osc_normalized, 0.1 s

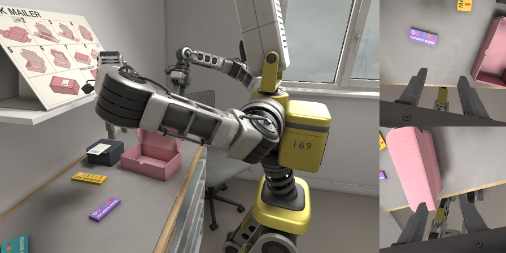R 440 -170 273, 0 34 -94, 0 -94 -34, 49. L 457 210 264, 0 0 -100, 0 -100 0, 49. Base. Camera -8 721 543, 37 -85 -37, -92 -40 1

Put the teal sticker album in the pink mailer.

[0.052, -0.025, -0.018, 0.000, 0.000, -0.014, 0.11, -0.019, 0.132, -0.088, -0.020, -0.034, -0.055, -0.49, 0.000, 0.000, 0.000]
